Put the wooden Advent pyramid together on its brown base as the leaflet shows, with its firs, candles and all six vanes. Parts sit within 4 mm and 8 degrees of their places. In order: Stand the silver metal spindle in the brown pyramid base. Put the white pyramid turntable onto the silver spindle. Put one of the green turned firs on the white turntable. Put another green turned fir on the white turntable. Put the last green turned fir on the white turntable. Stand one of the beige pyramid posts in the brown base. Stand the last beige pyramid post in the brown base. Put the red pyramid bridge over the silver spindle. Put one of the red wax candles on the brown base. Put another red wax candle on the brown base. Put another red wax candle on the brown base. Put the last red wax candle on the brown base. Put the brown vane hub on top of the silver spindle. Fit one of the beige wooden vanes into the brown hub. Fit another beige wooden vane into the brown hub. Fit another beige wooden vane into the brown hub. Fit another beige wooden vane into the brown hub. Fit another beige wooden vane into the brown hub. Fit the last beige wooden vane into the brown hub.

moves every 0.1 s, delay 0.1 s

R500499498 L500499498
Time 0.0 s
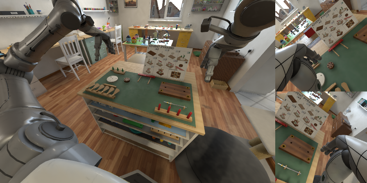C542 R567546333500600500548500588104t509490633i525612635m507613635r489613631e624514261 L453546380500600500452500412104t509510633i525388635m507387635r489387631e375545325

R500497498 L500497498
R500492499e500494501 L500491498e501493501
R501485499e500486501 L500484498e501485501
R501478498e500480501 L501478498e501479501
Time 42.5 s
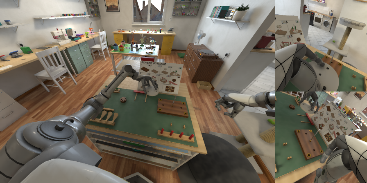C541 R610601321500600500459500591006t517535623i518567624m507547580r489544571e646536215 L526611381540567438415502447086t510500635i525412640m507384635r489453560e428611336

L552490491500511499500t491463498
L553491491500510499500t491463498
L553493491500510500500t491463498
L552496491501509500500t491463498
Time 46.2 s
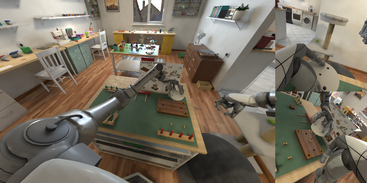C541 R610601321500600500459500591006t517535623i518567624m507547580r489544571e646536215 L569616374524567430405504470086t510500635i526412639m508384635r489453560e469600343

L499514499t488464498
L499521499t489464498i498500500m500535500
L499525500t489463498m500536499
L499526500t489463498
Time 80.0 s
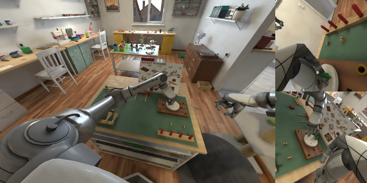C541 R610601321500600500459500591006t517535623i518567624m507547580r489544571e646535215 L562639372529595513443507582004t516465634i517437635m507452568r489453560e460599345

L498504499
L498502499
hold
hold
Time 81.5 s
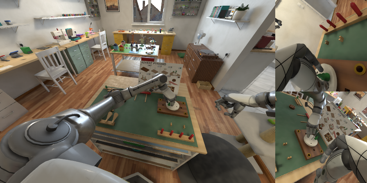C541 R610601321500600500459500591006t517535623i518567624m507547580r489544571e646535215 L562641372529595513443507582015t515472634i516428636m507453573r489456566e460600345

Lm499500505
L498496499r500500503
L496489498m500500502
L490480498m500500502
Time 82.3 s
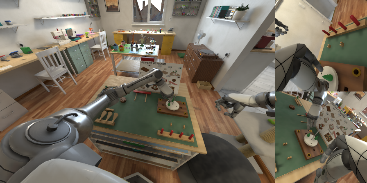C541 R610601321500600501459500591006t517535623i518567624m507547580r489544571e646535215 L552629374529594516440505580015t515471634i516427636m507454580r489457571e452598347

L450491520502489500500
L451493521502487500500
L452495521503487499500
L452496521503488499500
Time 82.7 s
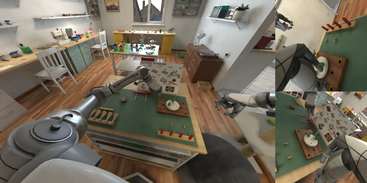C541 R610601321500600501459500591006t517535623i518567624m507547580r489544571e646535215 L532626383527593523428504569015t515471634i516427636m507454580r489457571e433598346

L452497521503487500500
L452498522503487500500
L452498522503487500500
L452499522503487500500
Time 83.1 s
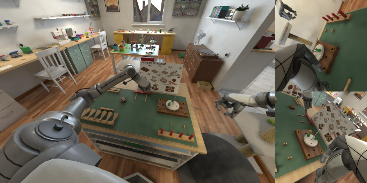C541 R610601321500600501459500591006t517535623i518567624m507547580r489544571e646535215 L511625393522592532416502554015t515471634i516427636m507454580r489457571e416597341

L452499522503487499500
L453500522503487499500
L453501522504487500500
L453502522504487500500
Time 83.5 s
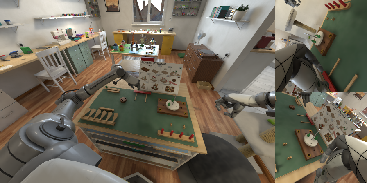C541 R610601321500600500459500591006t517535623i518567624m507547580r489544571e646535215 L491625404517590540407501537015t515471634i516427636m507454580r489457571e402595335

L453502522503487500500
L453502523503487500500
L453502523504487500500
L453503522504487500500e488502489
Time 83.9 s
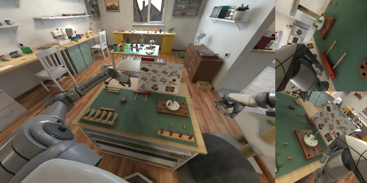C541 R610601322500600500459500591006t517535623i518567624m507547580r489544571e646535215 L470626414509588546402500518015t515471634i516427636m507454580r489457571e392594330

L454504522504487500500
L454505522503487500500
L454505523503486500500
L454506523504486500500
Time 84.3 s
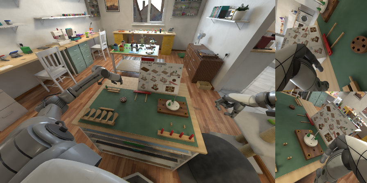C541 R610600322500600500459500591006t517535623i518567624m507547580r489544571e646535215 L450628425500586551400500499015t515471634i516427636m507454580r489457571e387593325

L454507522504487500500
L454509522504487500500
L455510523504487500500
L458513521503489500500
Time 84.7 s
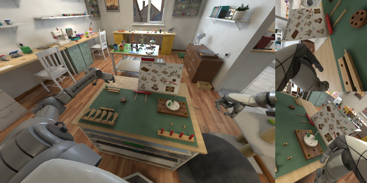C541 R610600322500600500459500591006t517535623i518567624m507547580r489544571e647535216 L430632435490584554402502480015t515471634i516427636m507454580r489457571e384594322

L460516520502492500500
L469517515502495501500
L485516507
L497511501
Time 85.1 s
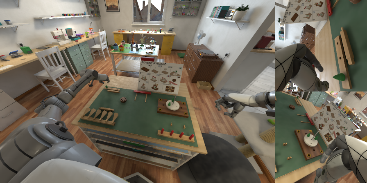C542 R610600322500600500459500591006t517535623i518567624m507547580r489544571e647535215 L414639443485582555405503470015t515472634i516427636m507454580r489457571e387594324

L501504499
hold
L501499498
hold
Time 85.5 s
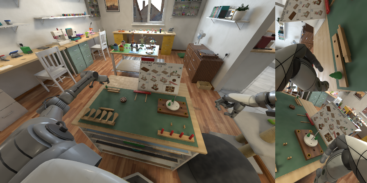C541 R610600322500600500459500591006t517535623i518567624m507547580r489544571e647535215 L414641444485582555405502470015t515471634i516427636m507454580r489457571e388596324

L501501498
L501505497501499500500
L501511496
L501517497
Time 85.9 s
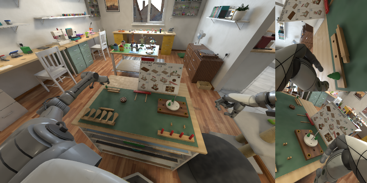C541 R610600322500600500459500591006t517535623i518567624m507547580r489544571e647535215 L414643443484582555405503469015t515471634i516427636m507454580r489457571e388596323

L501519498
L501516499
L500509499
hold
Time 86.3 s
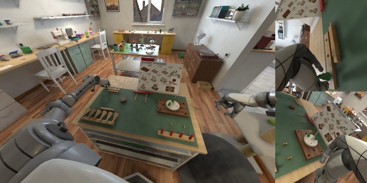C542 R610600322500600500459500591006t517535623i518567624m507547580r489544571e647535215 L415651443484582555405503469015t515471634i516427636m507454580r489457571e390600323

hold
Lt500498500i500503500
Lt501495500i501506500
Li501506500
Lt501496500i501507500
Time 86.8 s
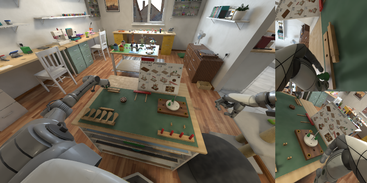C541 R610600322500600500459500591006t517535623i518567624m507547580r489544571e647535215 L415651443484582555405503469012t515470634i516429636m507454580r489457571e390600323

Lt501496500i500506500
Lt501496500i500506500
Lt500498500i500504499
Lt500494498i501508497m500500499r500500499
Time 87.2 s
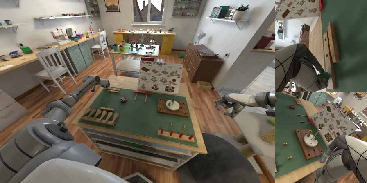C541 R610600322500600500459500591006t517535623i518567624m507547580r489544571e647535215 L415651443484582555405503469006t516466635i517435637m507453580r489457571e390600323

Lt501490497i502511496m500500496r500500497
Lt501488496i502511496
L500498498t501487496i502512496m500500496r500500497
L500493498t501491498i501508498m500500497r500500497
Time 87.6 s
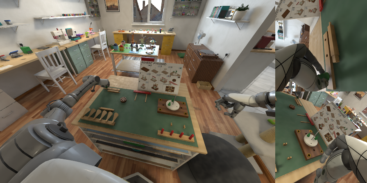C541 R610600322500600500459500591006t517535623i518567624m507547580r489544571e647535215 L415651443484582555405503469004t516466634i517437636m507453577r489457569e390600323

L500487499t500494498i500506498m500500497r500500497
L500483499t500494498i501507498m500500497r500500497
L500484499t500494498m500500497r500499498
L500490499t500493498i501506498m500499498r500499498
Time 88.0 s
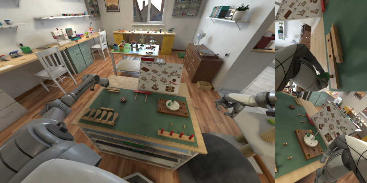C541 R610600322500600500459500591006t517535623i518567624m507547580r489544571e647535215 L414647443484582555405502469005t516466634i517437636m507453574r489457565e389599323

hold
L501498499
hold
L501497498
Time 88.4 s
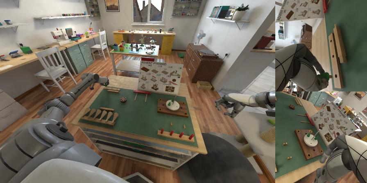C541 R610600322500600500459500591006t517535623i518567624m507547580r489544571e647535215 L415645443484582555405503469005t516466634i517437636m507452572r489456563e388598323

L502492495
L505485490500501500500
L513476481500502500500
L521470473500503500500t500492498i501507498r500499500
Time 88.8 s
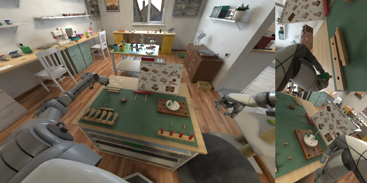C542 R610600321500600500459500591006t517535623i518567624m507547580r489544571e647535215 L416641440484582555405502470006t516466634i517437636m507452572r489456563e386597321

L530470469500504500500t500491498i501508498m500500499r500499499
L536472468500506499500t500490497i501509497m500500498
L540476468500507499500t501489497i502511496m500500497r500499498
L542480469500507499500t500487497i502512496
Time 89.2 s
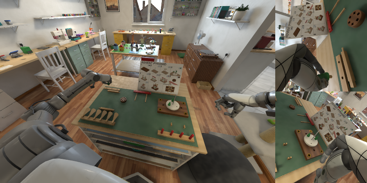C541 R610600322500600500459500591006t517535623i518567624m507547580r489544571e647535216 L429629428488581557403503476005t516466634i517437636m507452570r489455562e379595315

L544483470500508499500t500486496i502513495
L546485470499508499500t501486496i502513496m500500499r499499499e505506502
L547486471499508499500t500486496
L548488472500507498500t500487496
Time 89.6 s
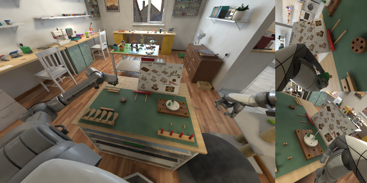C541 R610600322500600500459500591006t517535623i518567624m507547580r489544571e647535216 L448622415495582558401503487005t516465634i517437636m507452568r489453561e378596313

L548489473500507498500t500487496
L549491473499508499500t500489497i502511496
L549492474499508499500t500490497i502510496
L549493475500507499500t500488497i502511496e523513514
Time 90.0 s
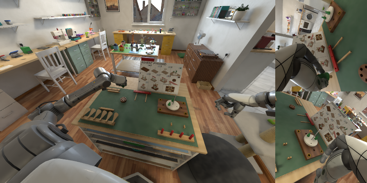C541 R610600322500600500459500591006t517535623i518567624m507547580r489544571e647535216 L469618404502582558400505497005t516465634i518437636m507452568r488453560e382598317

L549494475500507499500t500490497i501510497e526515514
L550495475500508499500t499494498i500506498
L550496476500508499500t499494498m500500501r501501501
L550497477500507499500t500494498m500500502r501501502
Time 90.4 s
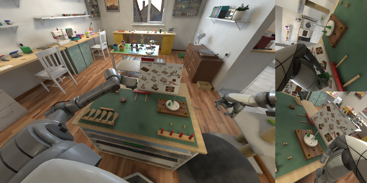C541 R610601322500600500459500591006t517535623i518567624m507547580r489544571e646535216 L491616393509582557400505508005t516466634i517437636m507452568r488453560e392604322

L550499477500507498500t500493498
L550500478500508498500t500493499m500500502r500501502e537514513
L550501478500508499500t499493499e540514513
L551502479500507499500t499493498
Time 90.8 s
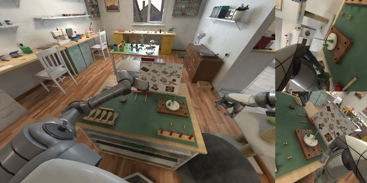C541 R610601322500600500459500591006t517535623i518567624m507547580r489544571e646535216 L513616384516581556402507518005t516466634i517436636m507452570r489454563e406609328

L551503480500507499500t499493498
L551504481500507499500t499492498i501508498
L551505481500507499500t500491498i502510498m500500499r500499499
L551507482500508498500t500490497i502511497m500500498r500499498
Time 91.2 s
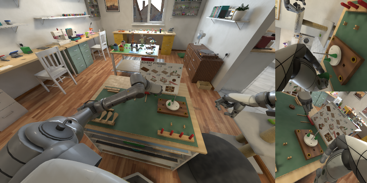C541 R610600322500600500459500591006t517535623i518567624m507547580r489544571e646535216 L535618375522581554404507528005t516465634i517436636m507452571r489455563e423613333

L551510485500508498500t500488497i502512496e543508501
L550513486500507499500t500487496i502513495m500500498r500500498
L549516488500506499500t500486496i502513495
L549519491501506498500t500486496
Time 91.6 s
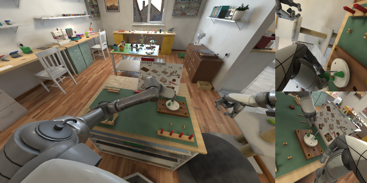C541 R610601322500600500459500591006t517535623i518567624m507547580r489544571e646535216 L557623368528581551408508538005t516465634i518437636m507452568r489454561e441616334

L545523496500505498500t500486496
L538526500500504499500t500487496r500499500
L523522502t500486496
L508517501t500486496
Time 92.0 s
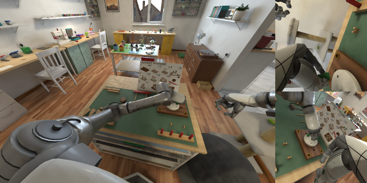C541 R610601321500600500459500591006t517535623i518567624m507547580r489544571e646535216 L576634367532581549411509544005t516465634i518437636m507452568r489453560e457617333

L500509501t500486496
L498504500t500490497i501509497
L498501500t499494498i500505498r500501500
Lt499493498m500500502r500501501
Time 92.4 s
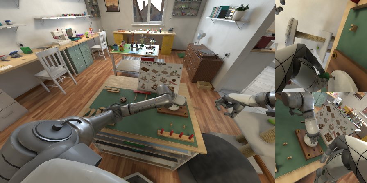C541 R610601321500600501459500591006t517535623i518567624m507547580r489544571e646535216 L577638367533581549411509544005t516465634i518437636m507452568r489453560e459618331

Lt500493498r500501502
Lt499493498m500500502
Lt499493498i501507498m500500502
L497501501500500499500t499494498r500500501
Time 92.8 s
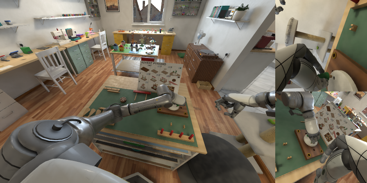C541 R610601321500600500459500591006t517535623i518567624m507547580r489544571e646535215 L577638367533581549411509544005t516465634i517436635m507452570r489454562e458618331

L496503502501500498500t499494498
L497503501t499494498
L498502500t499493499
L499502499t499493499
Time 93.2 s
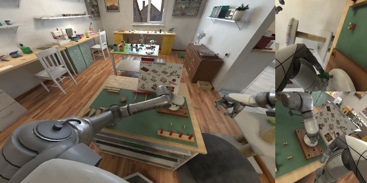C541 R610601321500600500459500591006t517535623i518567624m507547580r489544571e646535215 L577639368534580550411510544005t516466634i517436635m507452571r489454563e457619331

L499503499t499493499
L499503499t499493498
L499504500t499493498
Lt499493498
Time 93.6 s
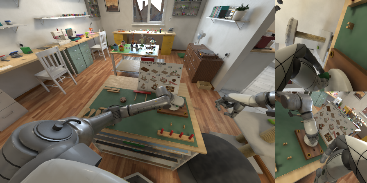C541 R610601321500600500459500591006t517535623i518567624m507547580r489544571e646535215 L577641368534580550411510544005t516465634i517436635m507452571r489454563e457620330

Lt499493498
Lt499493498
Lt499493498
R500499499 Lt499495499i501505499
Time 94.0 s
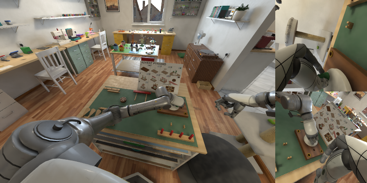C541 R610601321500600500459500591006t517535623i518567624m507547580r489544571e646535216 L577641368534580550411510544005t516465634i517436636m507452571r489454563e457620330

R506499496500499500500 Lt499498500i500502500
R515499491500498500500 Lt500501500i500500499
R528499484499495500500 Li500500499
R538499479499493500500 Lt500501500i500499500
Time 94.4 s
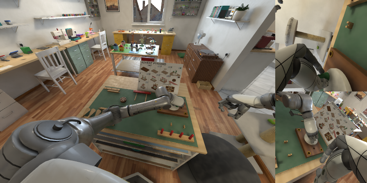C541 R615601319500600500456500590006t517535623i518567624m507547580r489544571e646534213 L577641368534580550411510544007t516467635i517435635m507452571r489454563e457620330

R533499482500494500500 Li500498500
R521499488500496500500 Lt499503500i499497500
R510499494 Lt499506500i499493500m500500502r500501502
L497498499t499504499m500499503r500502505
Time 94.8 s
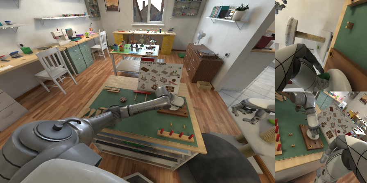C541 R627601312500600500450499586006t517535623i518567624m507547580r489544571e646534206 L576641368534580550411510544010t515469635i517433635m507452571r489454563e457620330

L495493496m500499504r500501505
L493486492m500500502r500501505
L485478493499499500500m499500502
L475473496497497499500m499500502r500501503e485499503
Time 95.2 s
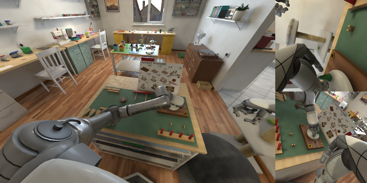C541 R628601312500600500450500586006t517535623i518567624m507547580r489544571e646534205 L575637366534580550411510544016t515472634i516427636m507451575r489456569e456620330

L464474505494493498500
L456479511492490497500i500501500m500502504r500500501
L454484513490488496500t500498500i501504499
L454488512489487496500t500494499i501508498m500501501r500499498
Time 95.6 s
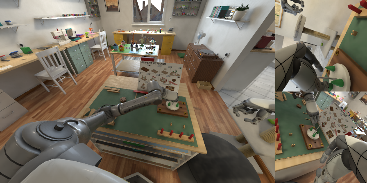C541 R628601312500600500450500586006t517535623i518567624m507547580r489544571e646534205 L559627369532583546407517533015t515472634i516427636m507453578r489457571e445620331

L454491511488486496500t500499501i500501500m500500501r500499500
L454492510488485495500t500498500i500502500r500500499e473508486
L454493509488485495500t499502501i499496501r500501501e474509484
L453495509488485496500
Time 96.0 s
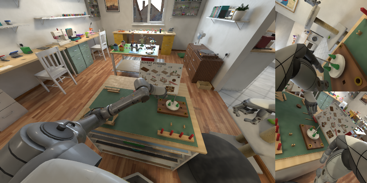C541 R628601312500600500450500586006t517535623i518567624m507547580r489544571e646534205 L540624373529588537404528509010t515469634i517431635m507453580r489456570e432623326

L453496509489485496500
L453497508489485495500
L453498507488485495500
L453499506488485496500
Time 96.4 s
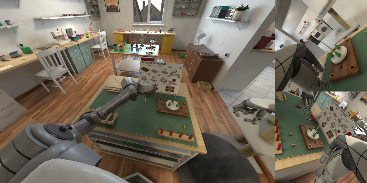C541 R628601312500600500450500586006t517535623i518567624m507547580r489544571e646534205 L521622376529592528407534483013t515470635i516429635m507453580r489457571e420625319

L453500506488486496500e477504481
L453501506488486496500
L453502505489485496500
L452502504489485496500
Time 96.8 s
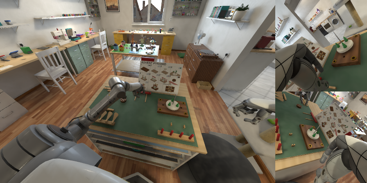C541 R628601312500600500450500586006t517535623i518567624m507547580r489544571e646534206 L501623379530594517416534458013t515470635i516429635m507453580r489457571e409626311

L452503503488485495500
L453504503488485495500
L453506503488486496500e484501480
L454506502489486496500
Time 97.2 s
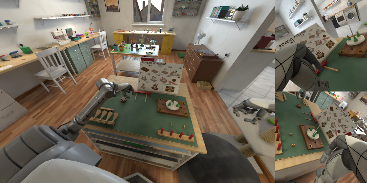C541 R628601312500600500450500586006t517535623i518567624m507547580r489544571e646534206 L481624380534594508430531435013t515470635i516429635m507453580r489457571e399627302

L454507501489486496500
L453508500488485496500
L454510499488485496500
L454511498488486495500
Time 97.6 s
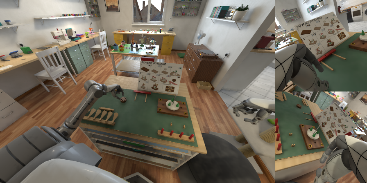C541 R628601312500600500450500586006t517535623i518567624m507547580r489544571e647534206 L462628380539592499448522417013t515470635i516429635m507453580r489457571e392627292

L455513497489486496500e491501480
L456515495489486496500e494502479
L457518492488486496500
L458521490489486496500
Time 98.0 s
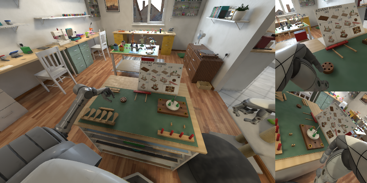C541 R628601312500600500450500586006t517535623i518567624m507547580r489544571e647534206 L443634379547588493468510406013t515470635i516429635m507453580r489457571e387627283

L461526487491488497500
L467529485493492498500
L480525488496496499500
L491519494
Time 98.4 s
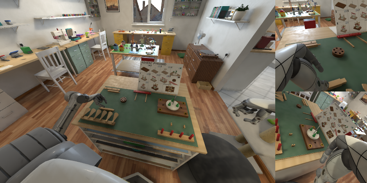C541 R628601313500600500450500586006t517535623i518567624m507547580r489544571e647534206 L427646373553584489483498401013t515470635i516429635m507453580r489457571e385628270

L498510498
hold
hold
L500499499500499500500
